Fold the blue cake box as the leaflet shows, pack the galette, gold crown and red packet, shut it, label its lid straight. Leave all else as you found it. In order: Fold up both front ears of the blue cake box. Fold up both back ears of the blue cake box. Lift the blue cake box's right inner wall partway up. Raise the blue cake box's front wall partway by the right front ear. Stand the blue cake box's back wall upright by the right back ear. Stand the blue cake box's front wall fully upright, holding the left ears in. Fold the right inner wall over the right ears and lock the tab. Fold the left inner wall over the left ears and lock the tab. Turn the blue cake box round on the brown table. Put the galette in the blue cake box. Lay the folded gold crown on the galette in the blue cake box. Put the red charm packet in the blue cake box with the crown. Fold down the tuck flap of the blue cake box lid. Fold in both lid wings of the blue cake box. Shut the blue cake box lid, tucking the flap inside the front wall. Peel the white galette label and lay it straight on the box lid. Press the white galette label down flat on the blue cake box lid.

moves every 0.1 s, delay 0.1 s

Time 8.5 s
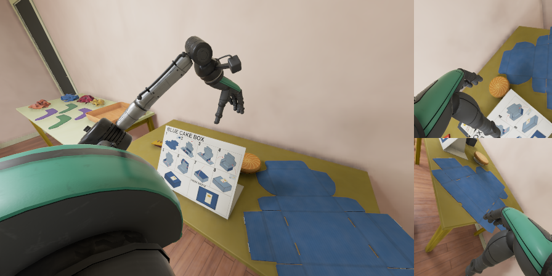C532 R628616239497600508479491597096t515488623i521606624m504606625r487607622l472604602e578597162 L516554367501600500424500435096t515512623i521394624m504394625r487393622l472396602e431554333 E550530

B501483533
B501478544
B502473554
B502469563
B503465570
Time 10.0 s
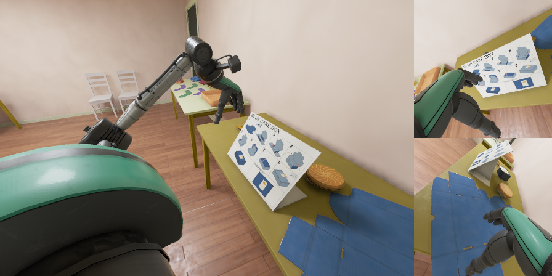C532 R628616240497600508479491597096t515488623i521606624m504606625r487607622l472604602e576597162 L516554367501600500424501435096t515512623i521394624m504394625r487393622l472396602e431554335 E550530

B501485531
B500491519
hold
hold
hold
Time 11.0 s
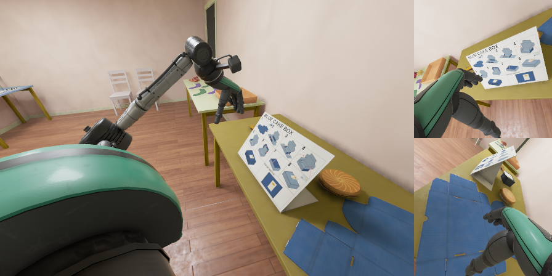C532 R628616240497600508479491597096t515488623i521606624m504606625r487607622l472604602e578597163 L516554367501600500424501435096t515512623i521394624m504394625r487393622l472396602e430554333 E550530

E438511
E405517
E376522
E357525
E349526
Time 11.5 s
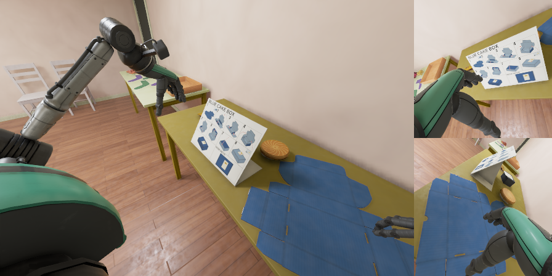C537 R612614290494600507442491581096t515488623i521606624m504606625r487607622l472604602e597595200 L458552363501600500456501410096t515512623i521394624m504394625r487393622l472396602e394552297 E526534

E354525
E371522
E399517
E434511
hold
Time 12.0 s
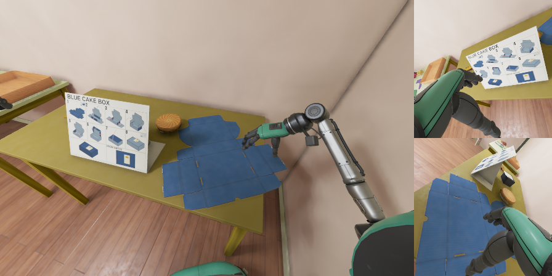C544 R546611349491600501404491525096t515488623i521606624m504606625r487607622l472604602e592592269 L382549306500600501524501403096t515512623i521394624m504394625r487393622l472396602e374549214 E487541

hold
hold
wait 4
Lm500503500
Li498500500m500520498r500513502l500503502
Li496500500m500547483r500540494l502524507
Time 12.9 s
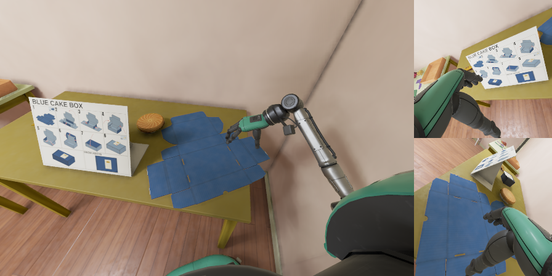C545 R536611352491600501402491517096t515488623i521606624m504606625r487607622l472604602e589592276 L376549296500600501531501405096t515512623i521394624m504394625r487393622l472396602e375549204 E482542

Li495500500m502555459r502561468l506556494
Lm502539454r503551450l507561465
Li498500500m502515468r502525457l504538454
Lr501505478l501509465
Lm500501496l500499488
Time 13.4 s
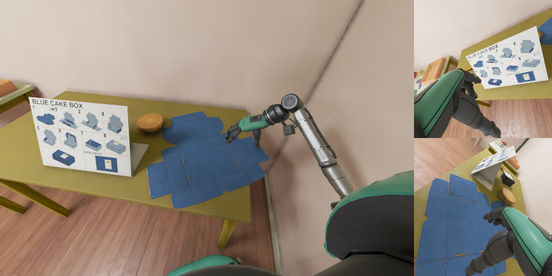C545 R536611352491600501402491517096t515488623i521606624m504606625r487607622l472604602e589592276 L376549296500600501531501405071t515512623i516396624m506456578r490460577l479463575e375549204 E482542

Lr500499495l501499496
Rm500497500 Lm500500499r500499496l501499497
Ri498500500m500480498r500487501l500497502 Lr500500498l501500498
Ri496500500m500453483r500460494l502476507 Lr500500498l500500499
Ri495500500m502444459r502439468l506444494 Lr500500499
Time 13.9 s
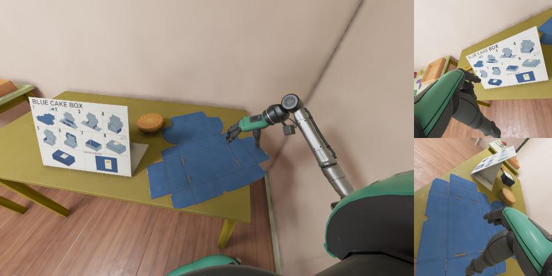C545 R536611352491600501402491517096t515488623i521606624m504600625r488604622l472604603e589592276 L376549296500600501531501405072t515512623i515394624m506457574r490460567l479461560e375549204 E482542

Rm502461454r503450451l507439465
Ri498500500m502485468r502476453l504462454
Rr501496474l501491465
Rm500500496r500500491l500501488
Rt500501500i500499500r500500498l501501495 L501500500t500499500i500501500
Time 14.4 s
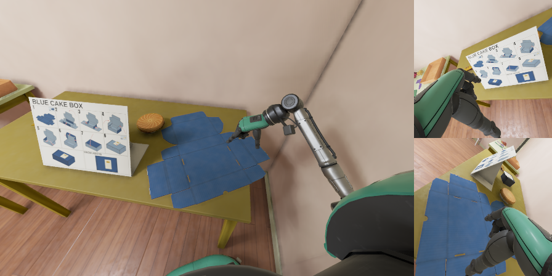C545 R536611352491600501402491517072t515488623i516605624m506544576r490540568l478538565e589592276 L376549296500600501531501405072t515512623i515394624m506456574r490460566l479461560e375549204 E482542

R504503500500499500500t500506501i500493501m500500499 L514511502500505500500t500494502i500506502
R509507499500498500500t500511501i500489501 L532528505501512500500t500488501i500511501
R512509499500497500500t500514500i500486498 L544538508502516499500t500486500i500515498
R513510499500497501500t500513495i500486491 L547540508502517499500t500489498i500512496
R513510499500496501500t500512489i500486484 L547540508501517499500t500491493i500510489
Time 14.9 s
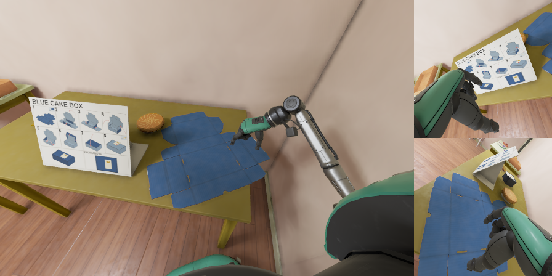C545 R539614352491600501401491515055t515499624i516593625m506544574r490540566l479539560e590592275 L387559298501600502518502402054t515501625i515407625m506456574r490460566l479461560e377556203 E482542

R513510499500496500500t500512484i500489486 L547540507501517499500t500489486i500511484
R512510499500497500500t501510487i501491492 L546540507502517499500t501490485i501511487
R512510498500497500500i500497497 L546540508502517499500t501490489i501505494
R512510498500497500500t500503497i500497499 L546540508502517499500t500495495i500503499
R513510499500497500500t500503499i500499499 L547540508502517499500t500497498i500503500
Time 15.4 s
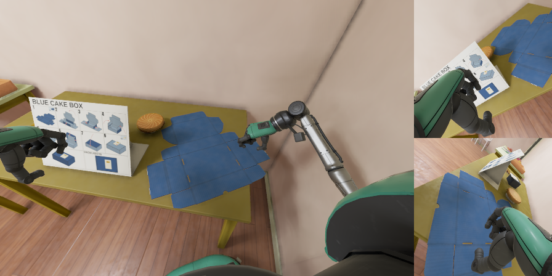C545 R546619351490600500401490508027t516517607i516575608m506544574r490540566l479539560e592591274 L411580303502600504487504401029t516484608i516424608m506456574r490460566l479461560e381568204 E482542

R513510499500496500500t500503499i501496499m500500499r500500499l500501499 L547540507502516499500i500501499
R513510499500496500500t500502500i500499500m500499500 L546540507502516500500t500496499i500504499m500500499r500500499l500500499
R512510499500497500500t500502500i500497500m500500499l500500499 L546540507502517500500t500498500i500501500m500500501r500499500l501500500
R512510499500497501500t500500501i500501501m500500501 L546540508502517499500t500498500i500503500m500500499r500500499l500500499
R512510499500497501500r500500501l500500501 L546540508501517499500t500501500i500499500m500500501r500500501l500500501
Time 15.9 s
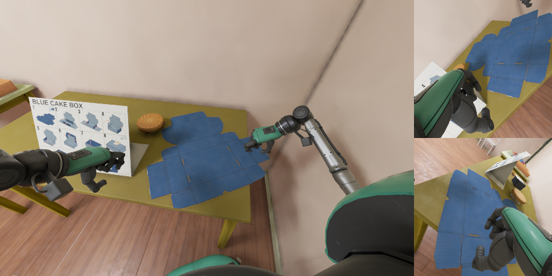C545 R553625351490600500401490502022t516520606i517572607m506543574r490540566l479539559e593591273 L436601307504600506457507410022t516479606i517428607m506456574r490460566l479461559e388580210 E482542

R513510499500497500500 L546540508502517499500t500501500
R513510499500497500500 L546540507502517499500
R512510499500496500500 L545540507502516499500
R511512499500497500500 L540539507502514500500r500500499l500500499
R509516499500498500500 L533538506501512500500
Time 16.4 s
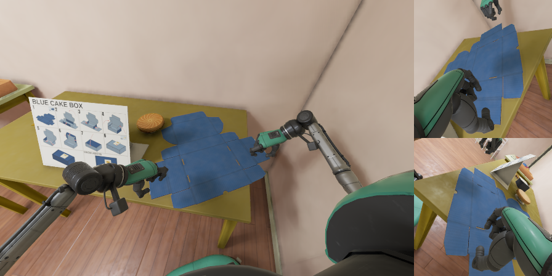C545 R559630350489599499401489496023t516520607i517573608m506544575r490540566l478539560e594590273 L460622312507600507432510427023t516480606i517427607m506456575r490460567l478461560e399591220 E482542

R506523499 L520537503501508499500
R502529500501499500500 L508535501
R500522500 L501525499
R499510500
L499501500
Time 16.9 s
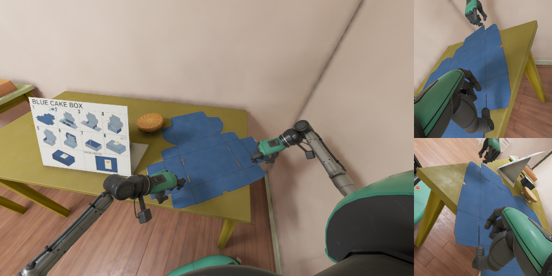C545 R562642350489599499401489494023t516520607i517573608m506544575r490540566l478539560e593591273 L470640313509599507424511436023t516480606i517427607m506456575r490460566l478461559e406596222 E482542

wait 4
L499500500
hold
hold
R500512499 L500511500
R499523498 L501521499
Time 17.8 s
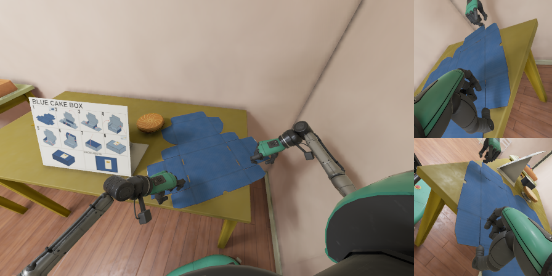C545 R562642350489599500401489494023t516520607i517573608m506544575r490540566l478539560e592591273 L470641314509599507424511436023t516480606i517427607m506456575r490460566l478461559e406596222 E482542

R498523498 L502522499
R497515499 L503515501
R494508498 L506508502
R492503496 L509502503
R494501496
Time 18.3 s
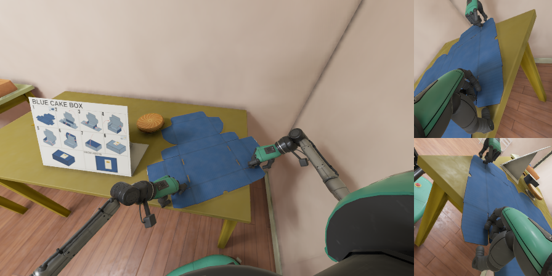C545 R560651349489599500401489494023t516520607i517572607m506544575r490540566l478539560e590593273 L471649314509599507424511436023t516480606i517427607m506456575r490460566l478461559e409598222 E482542

R497501498i499502501 L503500502t501499500
Rt501502499 L502501501
Rt502502498i499503501
Rt502503498 Lt501497499
R497499496499501500500 L502499499
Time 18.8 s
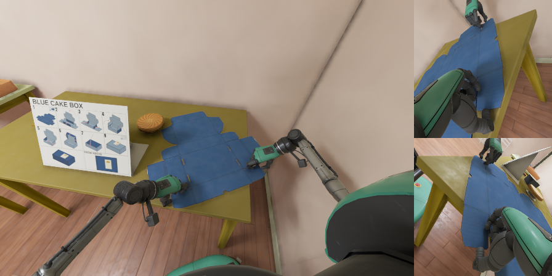C545 R559651349489599500401489494024t515519608i517572607m506544575r490540566l478539560e590593273 L473649315508599507424511436024t516481607i517427607m506456575r490460566l478461559e410598223 E482542

R496497491t502503498i499503502 L501498497500501499500
R494497483500503500500t503504497 L498497494500503499500t502496499
R493498477500504500500 L496497490501504499500
R493499473500504500500t502502498i500500499 L496497488501504499500
R493499472500504500500t501504498i501496498m500500498r500500499l501500499 L496497488500504500500t503494498
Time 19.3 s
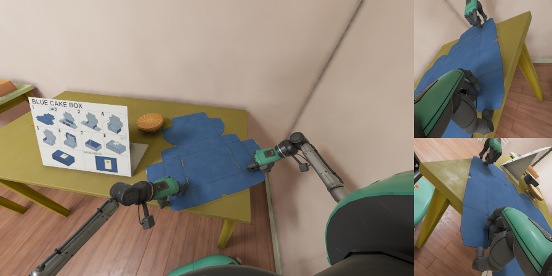C545 R558650343490599500401490497025t516519607i516575609m506544575r490540566l478539560e592594265 L471649312509599507421511439025t515482607i517427607m506456575r490460566l478461559e408597221 E482542

R493499473499505501500t500506498i501493497m500500497r500500497l501500497 L496498489500504500500
R493499473499505501500t501508498i501493498m500500497 L496498488500504499500t503493497
R493499473500505501500t502502499i500502501m500500501r500500501l500500501 L496498488500504499500
R493499473500505500500t503502499l500500502 L496497488500504499500
R492499473499504500500t503503499 L496497488500504499500t503493497
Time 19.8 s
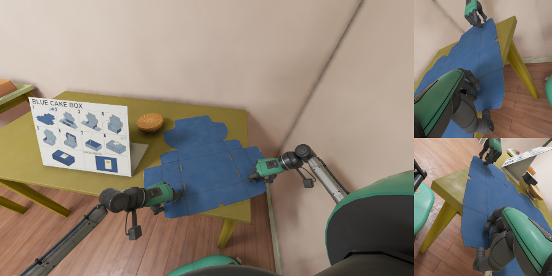C545 R557650330489599501401489505022t514519607i517569606m506544572r490540564l479539558e595596250 L467648306509599506417511445024t516481607i517427607m506456575r490460566l478461559e403594217 E482542

R493499475499504501500t503504498m500500501 L496498489500504499500t503493497
R494499483 L499499493t503493497
Rt503505497
hold
Rt503506497
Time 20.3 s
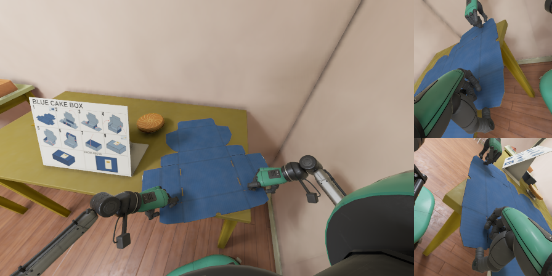C545 R556650321490599501401489510025t516518608i517573608m506544574r490540566l479539560e596595240 L464648302509599506414511450023t517480606i517427607m506456575r490460566l478461559e400592215 E482542

R496498498t503506496 L505497500500500499500t502493497
R495491498500501505500t503507496 L506490500502500496500
R494483498501501510500 L508482501504500492500
R491477497502501514500t503507496 L512476501506500488500
R487474496501500517500 L515474502508500485500
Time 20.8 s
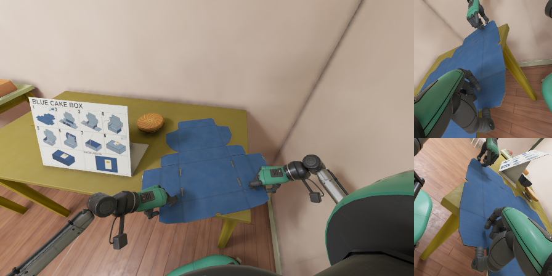C545 R555646321484599502402483511024t517519607i517573608m506544574r490540566l479539560e595595239 L464644302514599509415516451023t517480606i517427607m506456575r490460566l478461559e399591213 E482542

R481475495501500518500 L519474503509499484500t502493497e505504487
R476478495501502518500t503505498 L523476504508498484500t501494498
R470483495501506515500 L529480506507495487500t501496500
R466487495501510510500t502500501e476511478 L532485508505491491500t501499502
R464495495500515502500t500497503 L534494509501486498500t500501503
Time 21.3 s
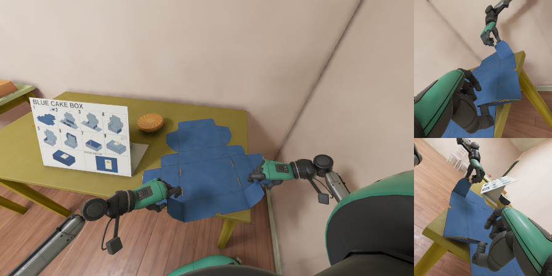C545 R546632319457590506411457513016t519527602i517573608m506544574r490540566l479539560e591598235 L473630304537590523423544453016t518473602i517427607m506456575r490460566l478461559e400592208 E482542

R465503496498519496500t499495504 L534501510498481503500t498504504
R468508498496522491500t498495504 L532506511494478507500t498505503
R472515498494523486500t498496503 L529514510489477511500t498504502
R478521499493521484500t498497502e492499490 L522520509486478512500t499504501
R484526500492517485500t498498501e497500499 L515525507487481511500
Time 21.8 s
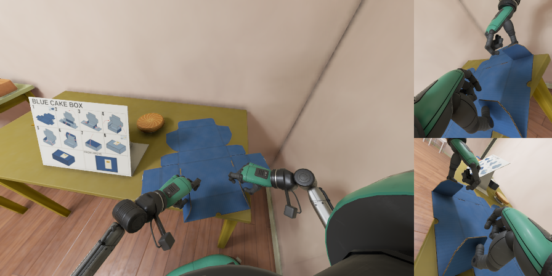C545 R530634318470595514417467544021t518522606i517573608m506544574r490540566l479539560e580600221 L489632309523594526440534427020t517477607i517427607m506456575r490460566l478461559e421605207 E482542

R490529501493513489500e501501505 L508530505489486508500t500502500e535507506
R496531502495509492500t499499500e498503505 L503533503491490506500e515503509
R501512501497503494500e501502505 L498513500494496504500t500501500e500500509
R505480500499498497500e508499507 L494480498498502502500
R513458502500493499500e519495511 L487458497500507500500
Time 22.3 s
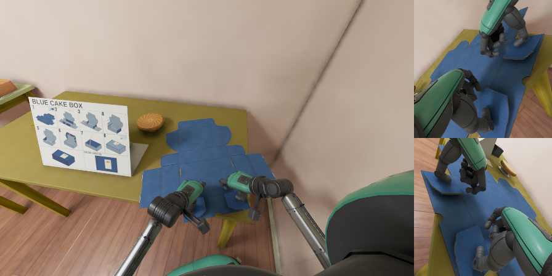C545 R526647317491599507423489563023t516520607i517573608m506544574r490540566l479539560e579600222 L492645310506599510456512411023t516480607i517427607m506456575r490460566l478461559e436609211 E482542

R522455503500491500500t501500499e524493515 L480454495500509500500
R528460510500490501500t501501499e525492522 L471460498501509501500t500499500
R530469518499489501500e524494530 L465469504503509501500
R529482531499488500500e520496541 L460480516506508502500
R526496543499488500500e514497551 L457492530510505502500
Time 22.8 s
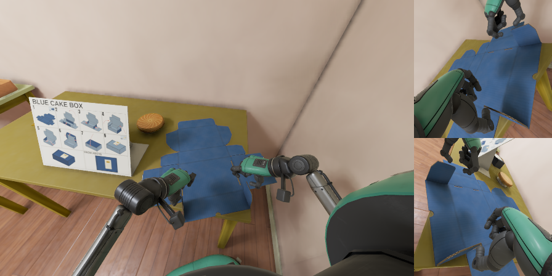C545 R537627322490599506414489551023t516520606i517573608m506544574r490540566l479539560e591597232 L480625310506599512443513419023t516480607i517427607m506456575r490460566l478461559e424606215 E482542

R525503551500489500500e509496556 L456501538513503503500
R524505553500489500500e505493556 L457504540513503503500
R519508553500491500500e499492555 L461507541512503503500
R512512552501493500500e491492552 L467511543509502502500
R503519552501496500500 L475518546506501501500
